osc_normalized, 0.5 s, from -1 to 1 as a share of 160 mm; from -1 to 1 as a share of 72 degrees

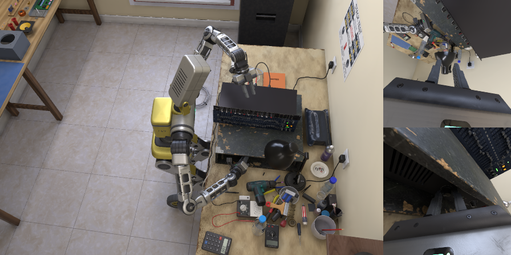R 405 -123 806, 42 85 -32, 59 1 81, 27. L 402 45 1205, 33 -54 -77, 85 53 0, 29. Base. Camera 248 -996 2587, -8 51 -85, 100 6 -6

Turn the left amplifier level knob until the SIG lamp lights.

[0.002, 0.007, -0.001, 0.006, 0.045, -0.001, 0.83, 0.000, 0.000, 0.000, 0.000, 0.000, 0.000, 0.47, 0.000, 0.000, 0.000]
